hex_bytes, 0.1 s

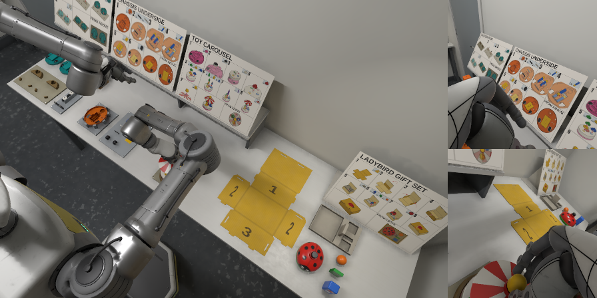R -183 1052 521, -3 100 0, 98 3 -21, 18, tips 16 34 134, 26 69 135, 7 66 135, -11 47 60. L -304 752 702, 54 79 30, 49 0 -87, 15, tips 15 -29 134, 16 -73 135, 7 -47 80, -11 -43 71. Base. Camera 2015, 4 88 48, 100 -4 0

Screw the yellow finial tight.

80380780380E80FA75F8C800800800800800800800800800800800800800800800800800800DB9800800800800800800800800800800800800800800800
